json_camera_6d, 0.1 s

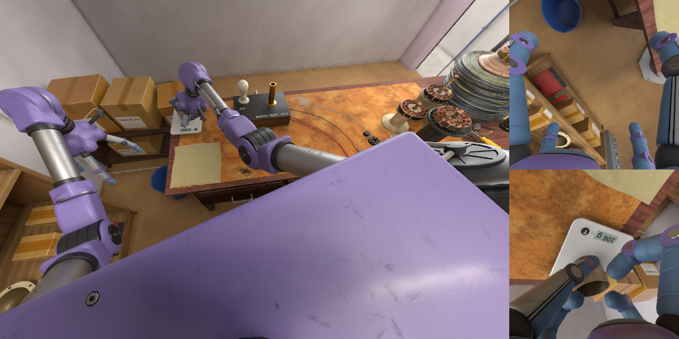R -325 -268 867, -37 31 88, -90 -35 -26, 17, tips 0 -2 180, 34 0 132, 0 35 132, -34 0 132. L -584 -44 683, 0 46 89, 91 -37 20, 195, tips 0 110 179, 110 0 179, 0 -110 179, -110 0 179. Camera 750, 0 -47 -88
{"right": {"position": [-0.325, -0.268, 0.867], "rotation": [-0.226, 0.885, -0.406, -0.901, -0.348, -0.258], "gripper": 0.017, "thumb": [0.000, -0.002, 0.180], "index": [0.034, 0.000, 0.132], "middle": [0.000, 0.035, 0.132], "ring": [-0.034, 0.000, 0.132]}, "left": {"position": [-0.584, -0.044, 0.683], "rotation": [-0.423, -0.802, 0.421, 0.906, -0.375, 0.196], "gripper": 0.195, "thumb": [0.000, 0.110, 0.179], "index": [0.110, 0.000, 0.179], "middle": [0.000, -0.110, 0.179], "ring": [-0.110, 0.000, 0.179]}}

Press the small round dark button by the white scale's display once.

{"right": {"position": [-0.325, -0.286, 0.832], "rotation": [-0.224, 0.885, -0.409, -0.903, -0.346, -0.255], "gripper": 0.016, "thumb": [0.000, 0.000, 0.179], "index": [0.034, 0.000, 0.132], "middle": [0.000, 0.034, 0.132], "ring": [-0.035, 0.000, 0.132]}, "left": {"position": [-0.584, -0.044, 0.683], "rotation": [-0.423, -0.802, 0.421, 0.906, -0.375, 0.197], "gripper": 0.195, "thumb": [0.000, 0.110, 0.179], "index": [0.110, 0.000, 0.179], "middle": [0.000, -0.110, 0.179], "ring": [-0.110, 0.000, 0.179]}}
